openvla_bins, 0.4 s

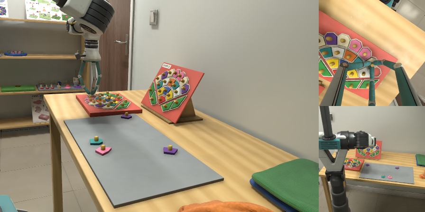R -316 -65 1287, -7 96 27, -47 -27 84, 8, tips 0 -9 199, 9 6 199, -9 6 199. Base. Camera 1125, 6 -96 -26

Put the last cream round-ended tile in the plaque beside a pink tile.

128 132 129 128 128 128 0 128 128 128 128 128 128 128 128 128 128 128 128
